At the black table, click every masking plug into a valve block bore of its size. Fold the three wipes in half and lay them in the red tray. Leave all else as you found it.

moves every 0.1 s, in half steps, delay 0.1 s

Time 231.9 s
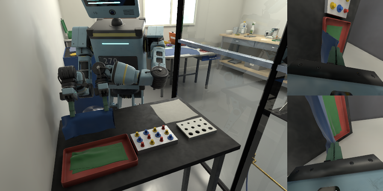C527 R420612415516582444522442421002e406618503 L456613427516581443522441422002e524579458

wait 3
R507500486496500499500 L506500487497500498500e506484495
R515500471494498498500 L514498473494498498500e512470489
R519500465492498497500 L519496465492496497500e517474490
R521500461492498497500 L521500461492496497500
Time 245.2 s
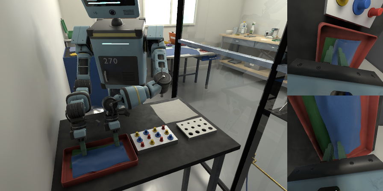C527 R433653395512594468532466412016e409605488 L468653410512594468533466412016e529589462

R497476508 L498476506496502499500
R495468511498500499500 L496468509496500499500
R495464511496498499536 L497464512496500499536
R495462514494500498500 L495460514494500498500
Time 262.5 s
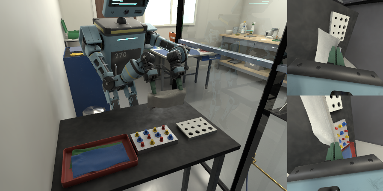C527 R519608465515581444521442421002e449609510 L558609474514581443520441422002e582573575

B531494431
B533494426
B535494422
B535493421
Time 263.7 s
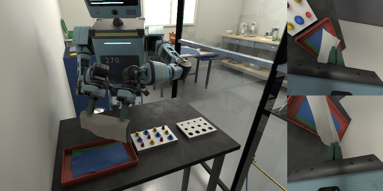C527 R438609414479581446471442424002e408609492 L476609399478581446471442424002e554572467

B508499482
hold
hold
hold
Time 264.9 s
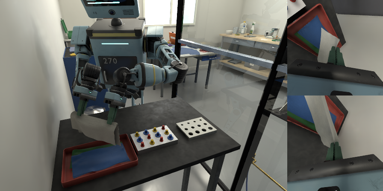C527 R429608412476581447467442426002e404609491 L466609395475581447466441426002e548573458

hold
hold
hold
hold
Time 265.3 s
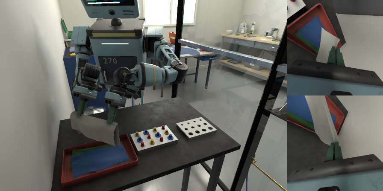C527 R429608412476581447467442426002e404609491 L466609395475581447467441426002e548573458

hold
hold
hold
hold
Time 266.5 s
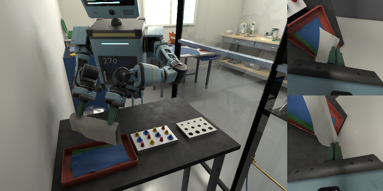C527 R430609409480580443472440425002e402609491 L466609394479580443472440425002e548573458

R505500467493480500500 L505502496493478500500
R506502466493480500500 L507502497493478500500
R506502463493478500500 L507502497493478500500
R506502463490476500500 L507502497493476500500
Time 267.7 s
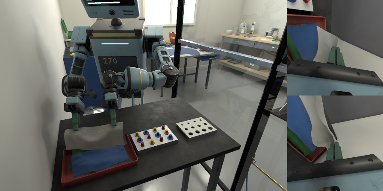C527 R435610385515568428511427433002e393604487 L471611393514568428511427433002e536578457

R510502456491478499500 L512504486490478500500
R516504448489484498500 L516506470489486498500
R520506441486492495500 L520506453486492495500
R523508438486496495500 L523506441486496495500
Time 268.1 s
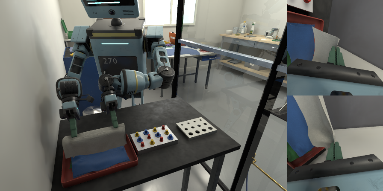C527 R437611375526563427521422441002e394599483 L473611389526563427521422441002e531579457

R523510438486500495500 L524508436486498495500
R522512442488500497500 L522514442488500497500
R519522450489500498500 L518522452489502498500
R514530466 L512530465494502498500e493502500
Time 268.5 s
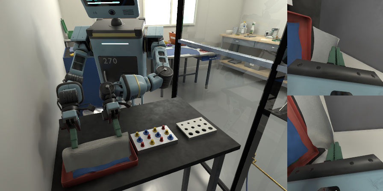C527 R442613362530555422519416449002e401591478 L478613376530555422519416449002e530579457

R510538478496502499500 L508536477497500498500
R506540487 L505540486
R503540495 L502542494
R500526500 L501526498
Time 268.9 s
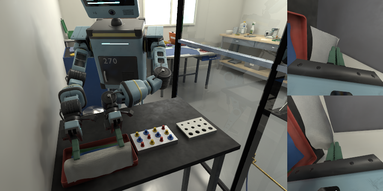C527 R444620356529551419518414452002e408585474 L481621371530552420518414451002e527581458

hold
R500500500
hold
hold
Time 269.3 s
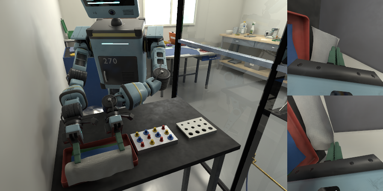C527 R444623356529551419518414452002e409584474 L481624370530552420518414451002e527582458

hold
hold
hold
L500498500
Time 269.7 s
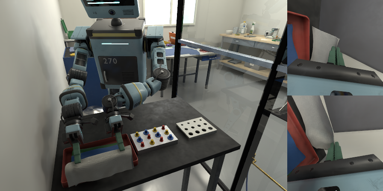C527 R444623356529551419518414452002e409584474 L481624370530552420518414451002e527582458

R501498498
hold
hold
hold
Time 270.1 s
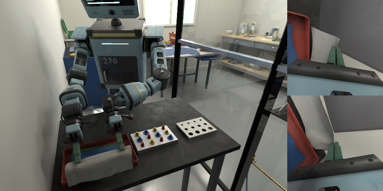C527 R444623356529551419518414452002e409583474 L481624370530552420518414451002e527582458

R500500500
hold
hold
hold
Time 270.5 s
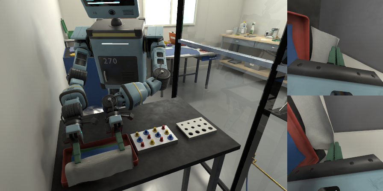C527 R444623356529551419518414452002e409583474 L481624370530552420518414451002e527582458

R496506507503498499500 L497504508502500501500
R493510514506498502500 L494510515505500503500
R492512519506500502500 L493512522506500502500
R494510520506500502500 L493512522506500502500
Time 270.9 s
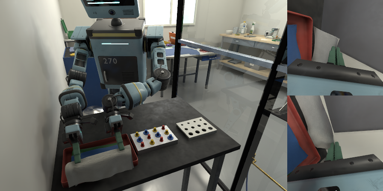C527 R444625358530554421519416449002e408586475 L480625373529554421519416449002e527583458

R490512522508500503500 L492512523508500503500
R490510525508500503500e478522511 L492512523509500504500
R490512525508500503500e477520513 L490510525509500504500
R490512525509500504500e481520511 L490512525508500503500
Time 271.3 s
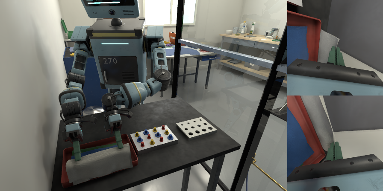C527 R442627363528559424520419445002e404591478 L478628378528559424521419444002e528584459

R489514527511500505500e485520512 L492514526511500502500
R490510525509500504500 L490512525509500504500
R492510523509500504500 L492510523511500505500
R490516525512500503500 L492516523512500503500
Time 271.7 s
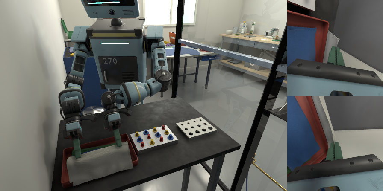C527 R440629368526565429523424439002e400595480 L476630383526565429523424439002e529585460

R492514523512500503500 L493514522512500503500
R493514522512500503500 L492514523512500503500
R494516520514500505500 L493516522513500506500
R493516517514500505500 L493518517513500506500
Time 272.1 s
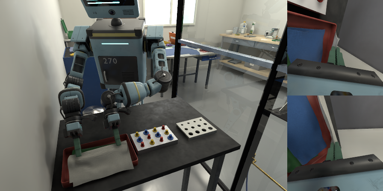C527 R438633373525572435525430432002e398597481 L474633388524572435525431432002e529586460

R494516515513500506500 L494518515514500505500
R494518515513500506500 L494518515512500503500
R494520515512500503500 L494518515512500503500
R494520515512500503500 L494520515514500505500
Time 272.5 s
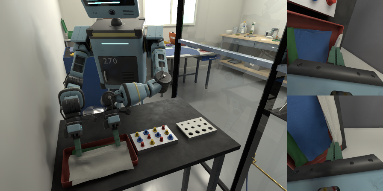C527 R436637376521579442527438426002e399597481 L473637391521578442527438426002e528588461

R496522517514500505500 L494522515513500506500
R496524517514500505500 L494526515511500505500
R496528517512500503500 L494526515512500503500
R494526515511498505500 L493526517512500503500e497502501
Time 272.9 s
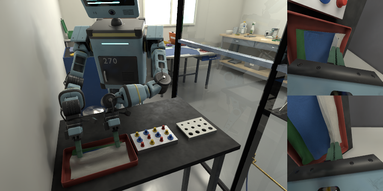C527 R435642380519584450529446421002e399596481 L472642395518584449529446421002e528590462

R493524517511498505500 L493524517511500505500
R495522518512500503500 L496522517511500505500
R494520520512500503500 L495518518511500505500
R494518520511500505500 L494518520511500502500
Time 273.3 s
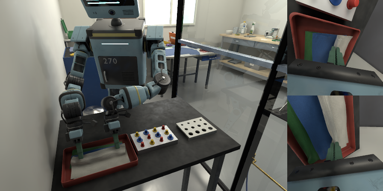C527 R434647384516589457531454417002e400596480 L470647398516589457531454417002e527591462

R491516520509500504500 L493518522511500502500
R493514522509500504500 L491516520509500504500
R493512522508500503500 L491512520509500504500
R493510522508500503500 L493508522508500503500
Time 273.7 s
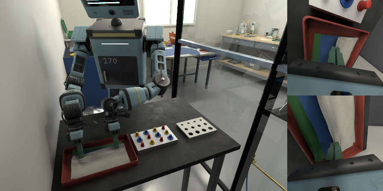C527 R432650388514592464532461414002e400597481 L469651403513592463532461414002e527592463

R491508520508500503500 L493506522506500502500
R492504519506500502500 L494504520506500502500
R495502514 L495502511
hold
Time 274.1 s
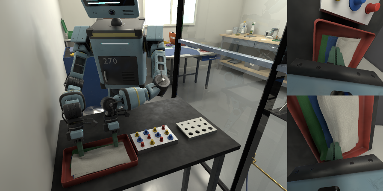C527 R431651392512594468533465412002e398599483 L467652407512594467532465412002e527594464

L500500500
hold
hold
R500500500500500500514 L500500500500500500514
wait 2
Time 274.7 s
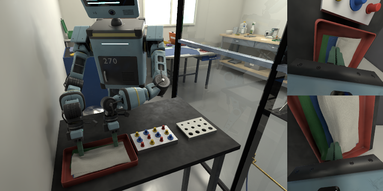C527 R431651393512594468533465412002e398600483 L467652407512594467532465412004e527594464

hold
hold
hold
hold
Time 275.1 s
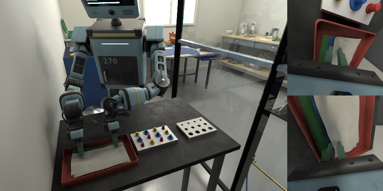C527 R431652393512594468533465412016e397600483 L467652407512594467532465412016e527594464

hold
hold
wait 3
R500490500 L499492502
R500482500 L501482503
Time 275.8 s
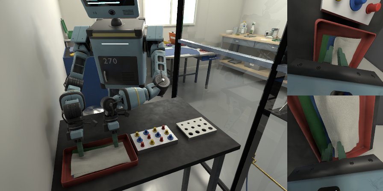C527 R431651393512594468533466412016e398600483 L467652407512594467532465412016e527594464

R499476502498502499500e487496498 L501474503498500499500
R499472504498502499529 L499474504498500499529
R496464509497500501500 L496466509498500499500
R496460517498500499500 L496460517498500499500
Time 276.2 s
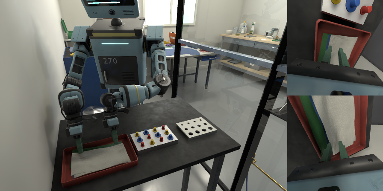C527 R430645393512593467532464412030e395599483 L467646408512593467532464412029e528592464

R495452521497500498500 L495452521496500499500
R493450524496500499515 L493450524496500499515
R492458533496500499500 L489456531497500498500
R490464539 L487464537499502497500
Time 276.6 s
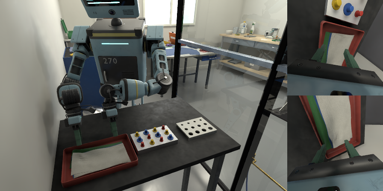C527 R429635398513592464532462413060e391602486 L465636413513592464532462413060e530591463

R489474545498500499500 L484474545502506497500
R489478548 L483480546502506497500
R491484549 L484486545502506497500
R491486545500500500500 L485488543503506499500
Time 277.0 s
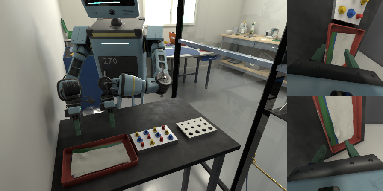C527 R427630408514592462532460414060e385607491 L462631423513592464528462412060e529590462

R490488539 L487488537503506499500e495496497
R492490533500500500500 L489490531501504498500e496486492
R497492519 L493494517501502498500e497486493
hold
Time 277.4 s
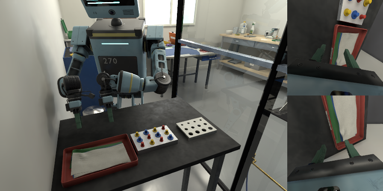C527 R425627416514591462531460414060e381610496 L459628430513593465524462410060e528590462

hold
L500500500
hold
hold
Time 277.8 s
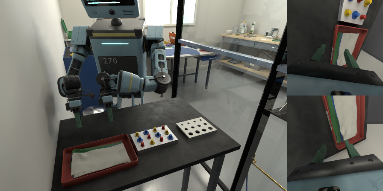C527 R425627416514592462531460414060e381610497 L459628430513593465524463410060e528589462

hold
hold
hold
hold
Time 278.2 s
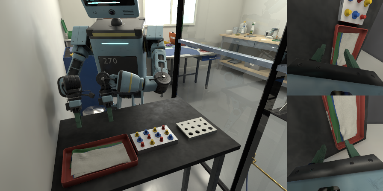C527 R425627416514592462531460414060e381610497 L459628430513593465524463410060e528589462

hold
hold
hold
hold
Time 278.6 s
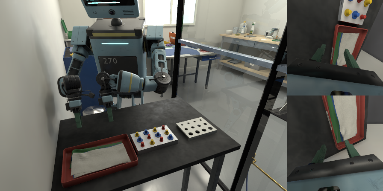C527 R425627416514592462531460414060e381610497 L459628430513593465524463410060e528589462

done
